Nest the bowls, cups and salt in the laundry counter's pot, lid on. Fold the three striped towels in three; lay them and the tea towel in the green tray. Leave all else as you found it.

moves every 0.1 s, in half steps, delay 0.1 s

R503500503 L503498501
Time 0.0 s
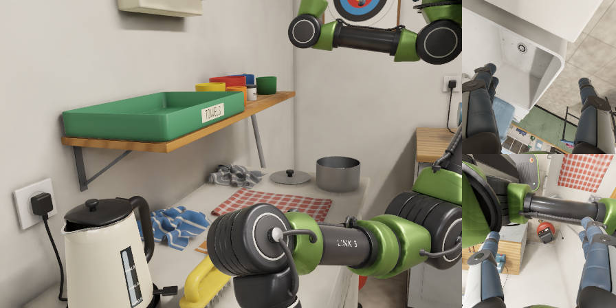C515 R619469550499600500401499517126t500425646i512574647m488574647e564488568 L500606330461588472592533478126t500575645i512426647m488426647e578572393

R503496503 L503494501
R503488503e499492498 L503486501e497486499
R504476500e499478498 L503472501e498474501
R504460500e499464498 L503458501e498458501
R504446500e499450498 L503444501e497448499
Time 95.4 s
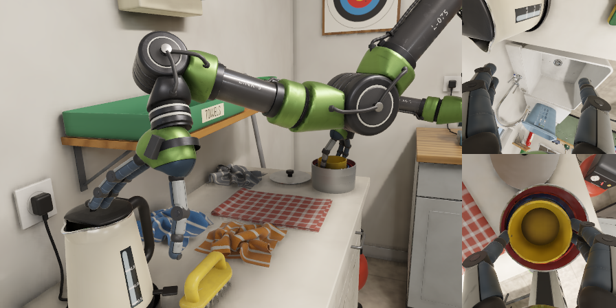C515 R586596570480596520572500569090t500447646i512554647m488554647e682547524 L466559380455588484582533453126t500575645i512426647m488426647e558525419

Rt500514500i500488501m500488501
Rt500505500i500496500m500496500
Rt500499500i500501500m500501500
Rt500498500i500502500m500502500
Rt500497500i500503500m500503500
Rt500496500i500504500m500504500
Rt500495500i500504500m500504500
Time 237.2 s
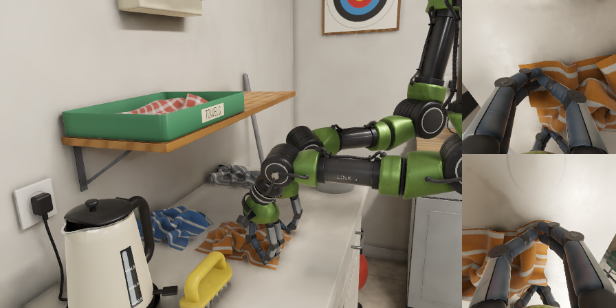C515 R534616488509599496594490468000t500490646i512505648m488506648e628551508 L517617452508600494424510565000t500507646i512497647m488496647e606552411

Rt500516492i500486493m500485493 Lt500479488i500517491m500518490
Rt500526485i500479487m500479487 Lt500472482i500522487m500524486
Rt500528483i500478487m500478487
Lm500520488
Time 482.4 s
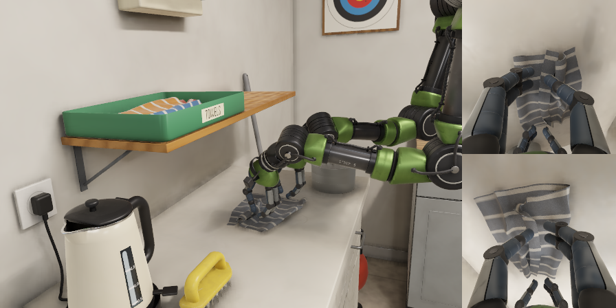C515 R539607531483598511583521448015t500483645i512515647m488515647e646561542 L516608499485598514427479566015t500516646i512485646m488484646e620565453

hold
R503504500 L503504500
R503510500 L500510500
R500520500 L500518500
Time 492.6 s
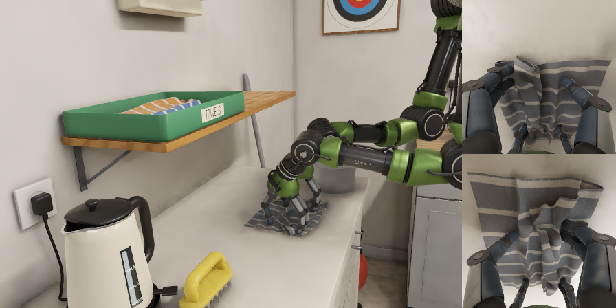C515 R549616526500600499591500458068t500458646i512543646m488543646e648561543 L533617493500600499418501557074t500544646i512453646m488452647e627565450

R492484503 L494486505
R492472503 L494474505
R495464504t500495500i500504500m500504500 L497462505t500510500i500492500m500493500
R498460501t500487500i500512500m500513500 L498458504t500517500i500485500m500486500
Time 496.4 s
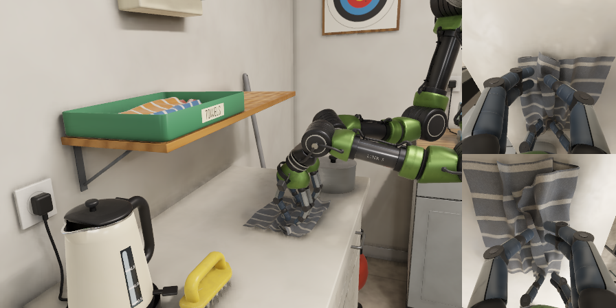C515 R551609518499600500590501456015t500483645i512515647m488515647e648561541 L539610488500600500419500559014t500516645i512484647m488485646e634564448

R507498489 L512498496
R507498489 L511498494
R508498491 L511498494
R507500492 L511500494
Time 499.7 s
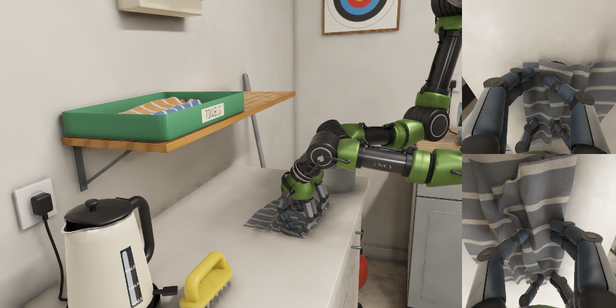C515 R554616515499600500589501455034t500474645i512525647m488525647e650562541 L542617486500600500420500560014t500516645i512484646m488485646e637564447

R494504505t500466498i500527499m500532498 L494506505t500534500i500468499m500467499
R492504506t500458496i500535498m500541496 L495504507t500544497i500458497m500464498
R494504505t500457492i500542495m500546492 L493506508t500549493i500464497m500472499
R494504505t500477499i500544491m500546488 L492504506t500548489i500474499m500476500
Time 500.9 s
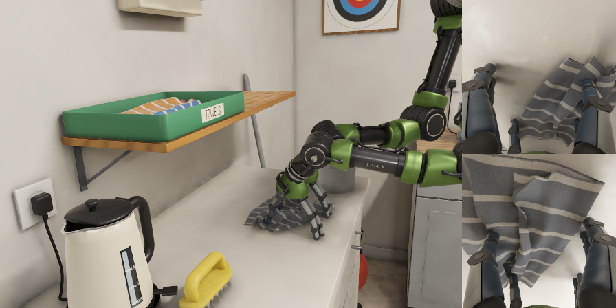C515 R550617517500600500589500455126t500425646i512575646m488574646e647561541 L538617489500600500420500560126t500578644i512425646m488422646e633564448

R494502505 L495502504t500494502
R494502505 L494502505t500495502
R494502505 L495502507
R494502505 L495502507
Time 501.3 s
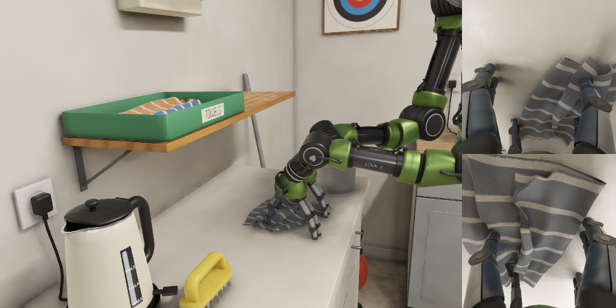C515 R549617518499600500589501455126t500426646i512575647m488574646e646561540 L537617490499600501420499560126t500575645i512426647m488426647e633564448

R494502505 L495504507
R492502503t500500499 L494504505
R492502503t500499499 L494504505t500500501
R492502503 L494504505t500501500
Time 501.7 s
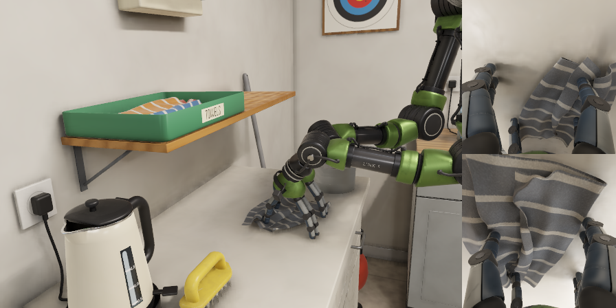C515 R548617518499600500589501455126t500426646i512575647m488574646e645560540 L536617491499600501420499560126t500573646i512426647m488426647e631565449

R494500505 L495504507
R494500505 L495504507
R494500505 L495504507
R494500505 L494504505
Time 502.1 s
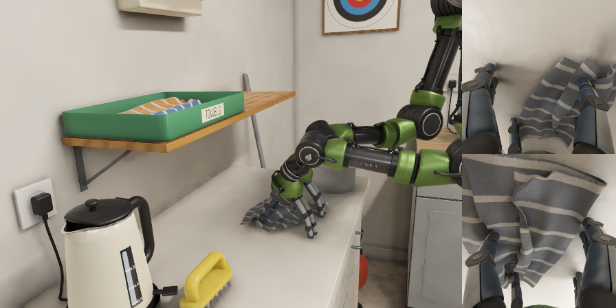C515 R547617519500600500589500455126t500425645i512575647m488574646e644560540 L535617491499600501420499560126t500574646i512426647m488426647e630565449

R492500506 L494504505
R492500506 L494502505
R491500505 L495502507t500500499
R492500503 L495504507
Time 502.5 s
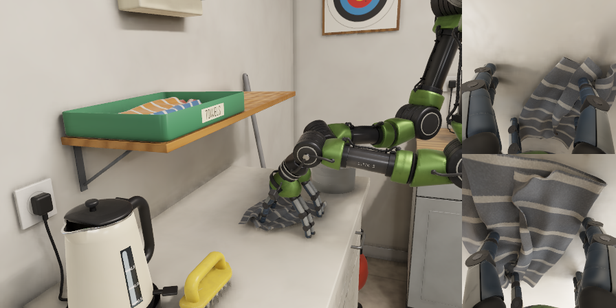C515 R545617520500600500589500455126t500425645i512575647m488574646e643559540 L534617492499600501420499560126t500574646i512426647m488426647e629565450

R492500503t500499501 L495504507
R495500504 L497502505
R495500504 L497502505
R495502504t500501500 L495502507t500500501
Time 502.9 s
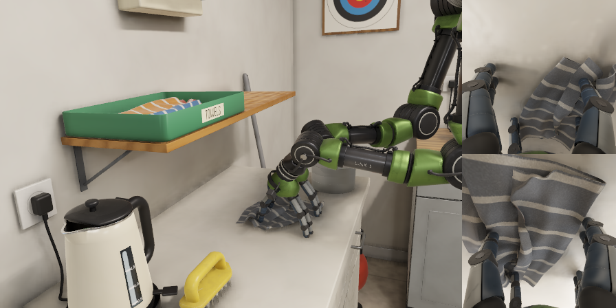C515 R544617520500600500589500455126t500423646i512575647m488574646e642559540 L533617493499600500420499560126t500575645i512426647m488426647e627565450

R495502504 L494502505
L492502506
Rt500501500 L492502506
R501500502500500500500 L493502508
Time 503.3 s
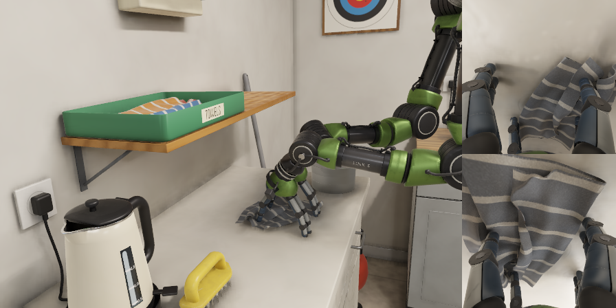C515 R543617521499600500589500455126t500424646i512575647m488574646e641559540 L532617494499600500420499560126t500576645i512426647m488426647e626565450

R501498502501500502500 L495500507501500502500
R503494500502500506500t500501500 L497496505504500505500t500499501
R504490499506500511500 L498492504507500509500
R506486498507500515500 L501488502507500512500t500499501
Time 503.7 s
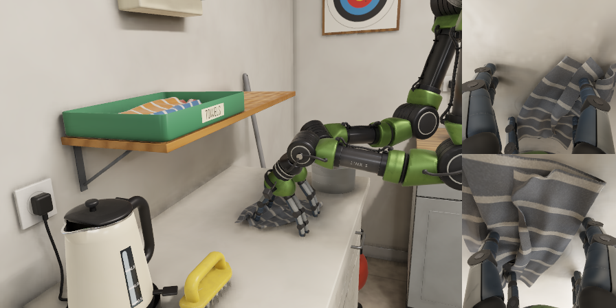C515 R543617521498600501589502455126t500425646i512575647m488574646e642559540 L530617495498600502420497560126t500575646i512425647m488426647e626565450

R506484498508500517500 L503486500510500515500t500499500
R506484498506500518500t500499500 L504486499510500515500t500500499i500501500
L504490499509500511500
R503494500503500508500
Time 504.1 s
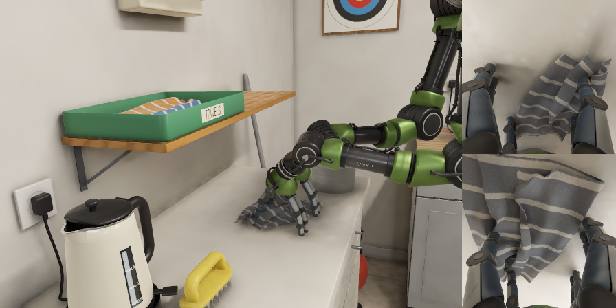C515 R543614521489599505589512455126t500425645i512574647m488574646e646561540 L530615495491599507420488559126t500574646i512426647m488426647e631565449

hold
R501498502
hold
hold
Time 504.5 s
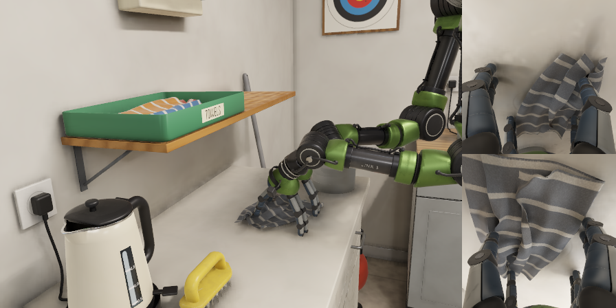C515 R543614521488599506588514455126t500425646i512574647m488574646e647561540 L530615495489599508421486559126t500575645i512426647m488426647e631565449

hold
L503498500
R503496500 L501494502
R503488500501500502500 L501488502500502503500
R506478501501500504500 L501476504502502506500
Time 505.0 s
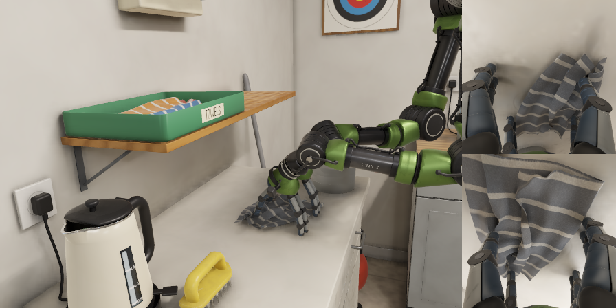C515 R543614521487599506588514455126t500425646i512574647m488574646e647561540 L530614495489599509421486559126t500575645i512426647m488426647e631565449

R508468501503500508500 L502468506505504506500
R511464507503502508500 L496462514506508508500
R511464514505504509500 L485462522506514508500
R511470524503508508500 L473468534506520508500
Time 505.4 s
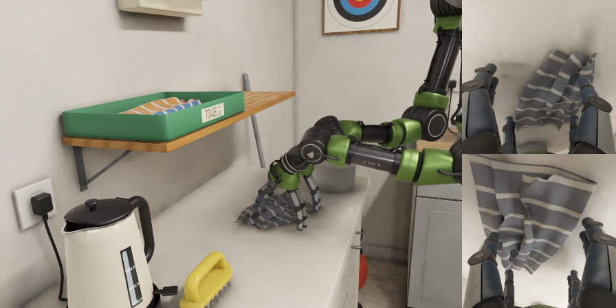C515 R544609521484598508588518455126t500425646i512574647m488574646e648561541 L530610496486598511423482561126t500575645i512426647m488425647e632565448

R510480535503512508500 L464476544505524506500
R511486543505516506500 L459484551507528505500
R512490547504516505500 L454488554507528505500
R510490545504516505500 L454488554507530505500
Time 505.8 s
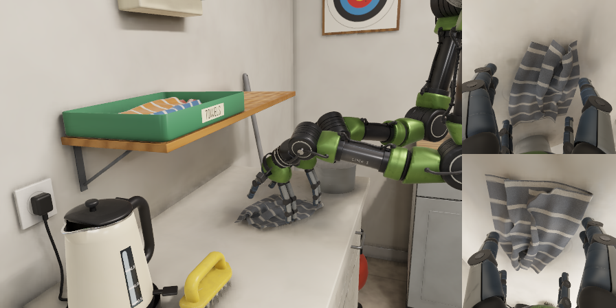C515 R546606526481598511584522450126t500425646i512574647m488574646e651562542 L524606503484597516432478570126t500575645i512426647m488426647e626565451

R510490545504516505500 L454488554507528505500
R511498543504516505500 L457494549507528505500
R509508537504514505500 L467506542504522505500
R507518528502512503500 L475518530502518503500
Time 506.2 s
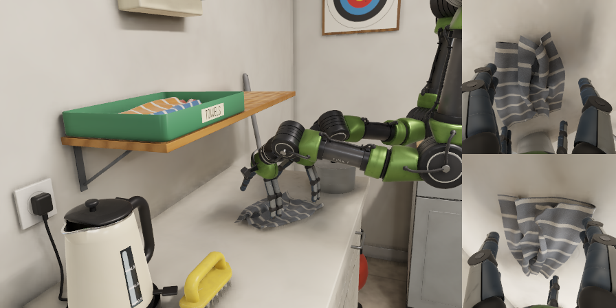C515 R547605534480597515578525443126t500425646i512574647m488574646e654563544 L516606512485596522445473579126t500575645i512426647m488426647e615564455

R505524519501510502500 L486526521
R504526512 L493528513501508502500
R503526508 L498526507
R504522505 L500522503
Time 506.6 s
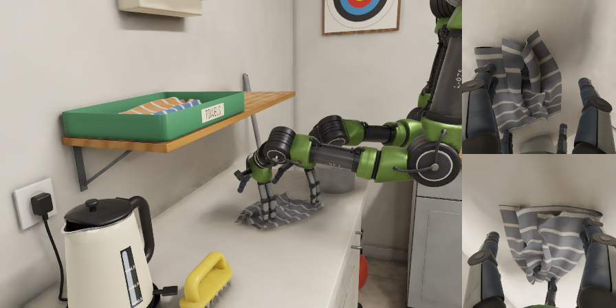C515 R547610536480597516576526440126t500425646i512574647m488574646e654563544 L514610515485596523450473582126t500575645i512426647m488426647e612564456

R502516503 L503516500
R503510500 L503510500
L503504500
hold
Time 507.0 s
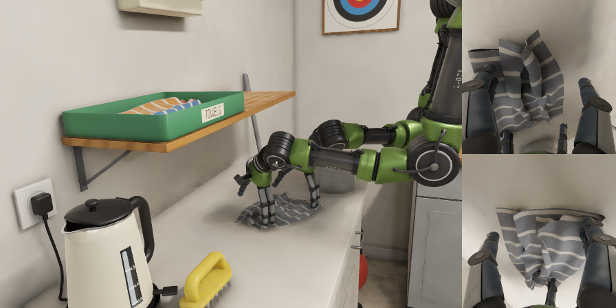C515 R548612537480597516576526440126t500425646i512574647m488574646e654563544 L514612515485596523450473582126t500575645i512426647m488425647e612564456

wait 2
R503500498 L507500492500496500500m500501500
R506500495500496500500 L515500483500492500500
R509500493500494500500 L525500470500488500500i500499500
R513500490500492500500 L533500461500484500500
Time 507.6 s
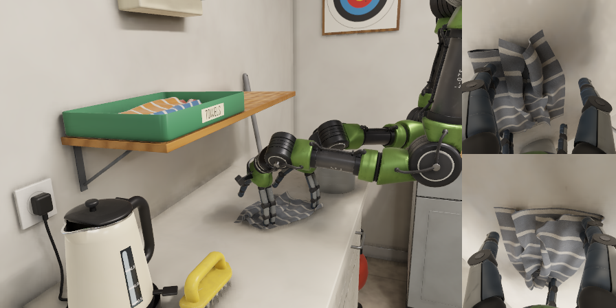C515 R548612536480597516576525441126t500425646i512574647m488574646e654563544 L515612514485596523448473581126t500575645i512427647m488427647e613564456

R517500489500490500500 L536500456500482500500m500499500
R517500489499490498500 L538500455499480498500
R518500488499490498500 L538500455499478498500m500499500
R517500486499490498500 L538502455499478498500
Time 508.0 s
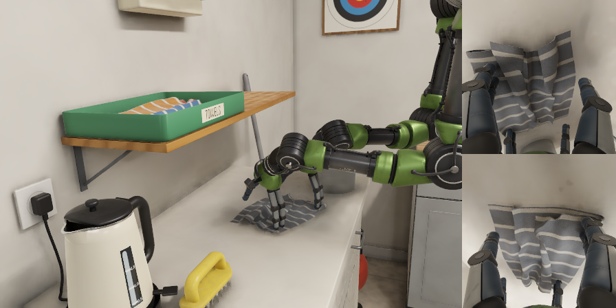C515 R550612534480597515579525444126t500425646i512574647m488574646e657563545 L520612507484596521440473576126t500575645i512426647m488426647e620565453

R519502485499490498500i500500499 L541502455499478498500
R520502484499490498500 L544502455496478498500
R525502483498490497500 L545502457496480498500m500499499
R526502482498490497500 L546502458498480497500
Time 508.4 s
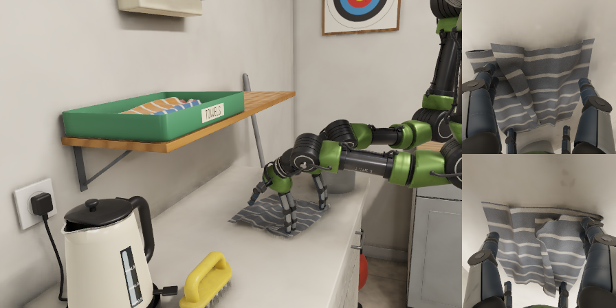C515 R552612532480597513582524449126t500425646i512573646m488574646e659564545 L526613500483597518431475568126t500575645i512426647m488427647e628565450

R528502483498492497500 L546504461498480497500
R528502483498492497500i500501500 L546504461496478495500
R529502482498492497500 L546504461496478495500i500501500m500499500
R529502482498490497500 L544504462496480495500
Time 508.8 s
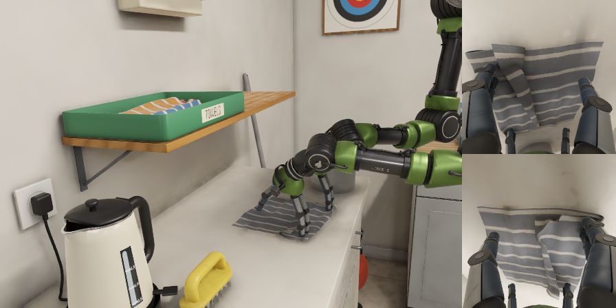C515 R557613529482598510586521453126t500425646i512574646m488574646e663564547 L533613492483598513423478560126t500575645i512426647m488426646e638564447

R525500483498492497500 L539502469498482497500
R518500488 L531502475498486497500
R512500493499496498500 L520500484i500499499m500501500
Li500498499
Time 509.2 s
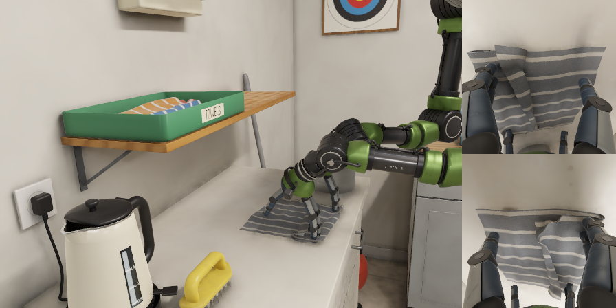C515 R560613526483598509587519456126t500425646i512574646m488574646e665565547 L538614488484598511418481553126t500575645i512427647m488426646e643563445

R504500499
Ri500500501 Li500498500
Lm500499500
hold
hold
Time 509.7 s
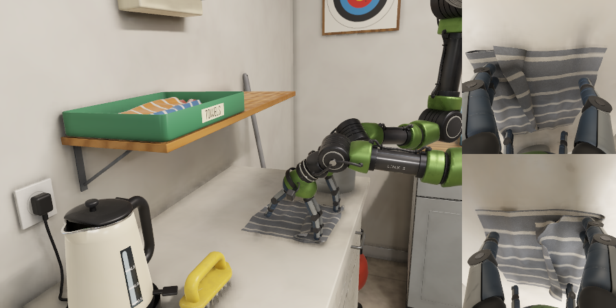C515 R560613526483598508588519456126t500425646i512574647m488574646e665565547 L539614487484598510417481553126t500575645i512425646m488426646e644563445

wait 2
L503496500500500503500
Ri500500499 L500492500i500501500
L497488500501500504500
L493484501502500503500
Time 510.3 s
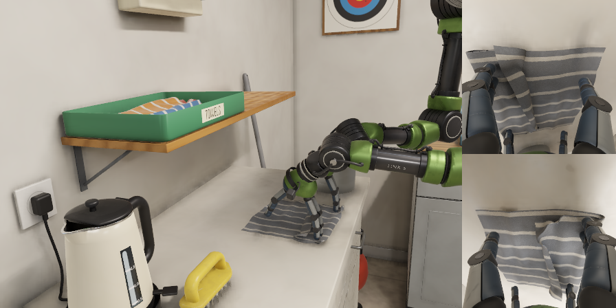C515 R560613526483598508588519456126t500425646i512574647m488574646e665565547 L538613487483598510417481553126t500575645i512426647m488426646e644562445

L487486503504500505500
L482488506
L478492507502500503500
L476494509501500504500
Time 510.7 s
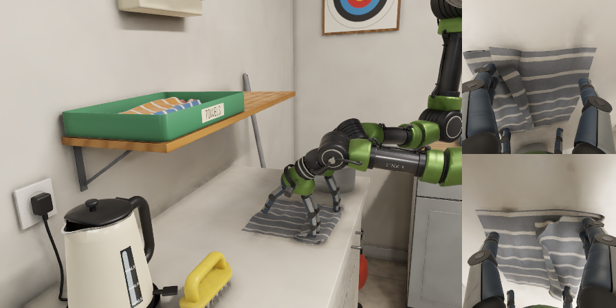C515 R560613526483598508588519456126t500425646i512574646m488574646e665565547 L536611488482598512418478553126t500575645i512426647m488426646e643563445

L476494509501500504500
L477494510
Ri500500501 L477494510
L477496510501500502500
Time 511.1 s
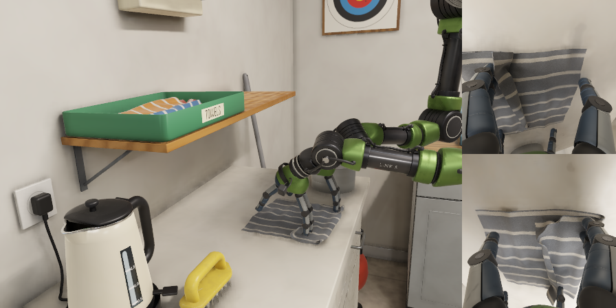C515 R560613526483598508588519456126t500425646i512574646m488574646e665565547 L532610490480597512418476553126t500575645i512426647m488426646e639564446

L477498510
L476496511
L476498511
L476498511
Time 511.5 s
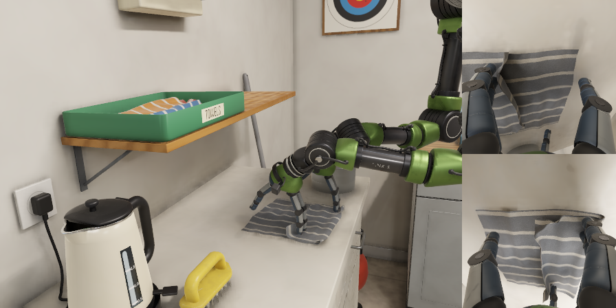C515 R560613526483598508588519456126t500425646i512574647m488574646e665565547 L528610491480597513418476552126t500575645i512426647m488426646e635564448

L476500511
L476500511499500498500
Ri500499499 L479502512
L476500511
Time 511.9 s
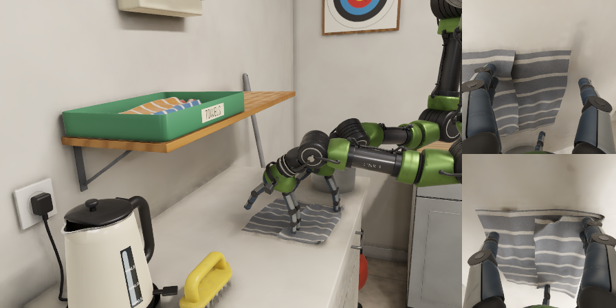C515 R560613526483598508588519456126t500425646i512574647m488574646e665565547 L524610493480597513418476553126t500575645i512426647m488426646e632565449

L479502512499500498500
L476502511
L476500511499500498500
L474500513
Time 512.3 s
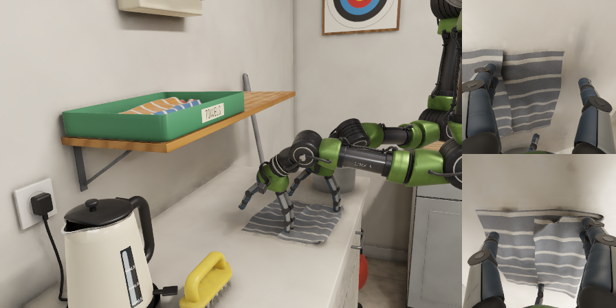C515 R560613526483598508588519456126t500425646i512573646m488574646e665565547 L520611495481597512418477553126t500575645i512426647m488426646e626565451

Ri500500501 L474496513498500497500
L476492514
Ri500500501 L479482512498500497500
L482476509
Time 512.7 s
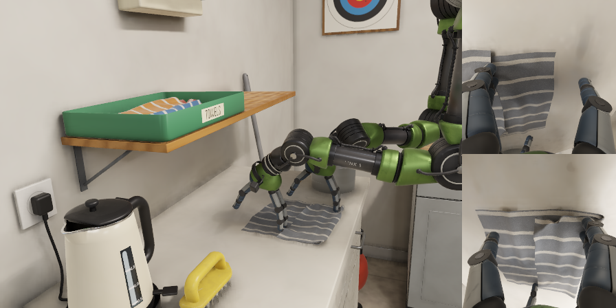C515 R560613526483598508588519456126t500425646i512574647m488574646e665565547 L516611497482598511418479553126t500575645i512426647m488426646e622565452

L488474507
L491478505499500498500
Ri500501500 L497484502
hold
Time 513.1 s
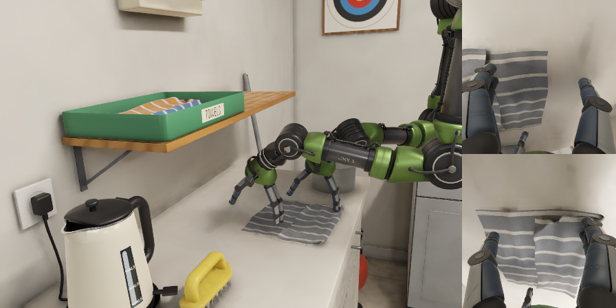C515 R560613526483598508588519456126t500425646i512574647m488574646e665565547 L514607498483598510417481553126t500575645i512426647m488426646e618565454

hold
hold
Ri500500499
hold
Rt500505500i500496499m500495500 Lt500495500i500504500m500505500
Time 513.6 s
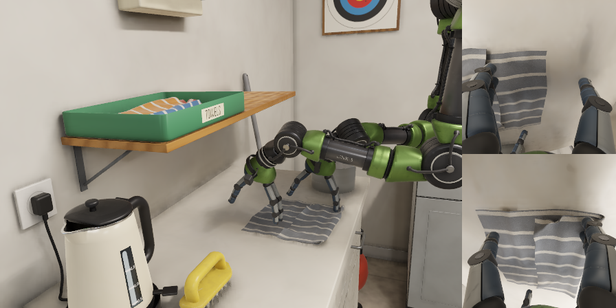C515 R560613526483598508588519456126t500425646i512574647m488574646e665565547 L514606498484598510417481553126t500575645i512426647m488426646e618565454

R501496502t500512500i500488500m500487500 Lt500487500i500512500m500512500
R501490502i500487500m500487500 L501500502499500498500i500512500m500512500
R500484500t500511499i500488500m500488500 Lt500488500i500511500m500511500
R500478500t500511500i500488500m500488500 L500502500499500496500t500488500i500511500m500511500
